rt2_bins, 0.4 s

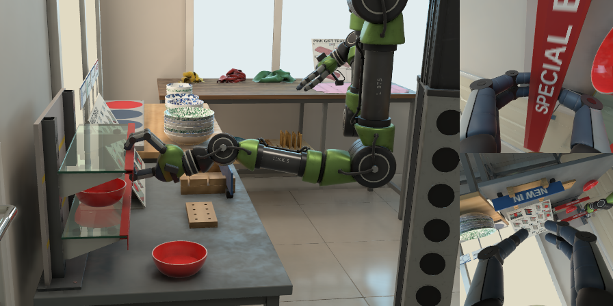R 273 -432 265, 64 55 -54, -47 83 29, 26, tips 0 -22 146, 12 21 146, -12 21 146. L 622 337 222, 89 33 33, 32 8 -95, 5, tips 0 11 129, 12 -11 130, -12 -11 130. Base. Camera 130 1567 591, 19 -94 -28, -98 -20 2

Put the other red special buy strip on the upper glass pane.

0 128 128 128 128 128 128 204 128 128 128 128 128 128 128 128 128 136 131 128 128 128 128 255 128 128 128 128 128 128 128 128 128 128 128 128
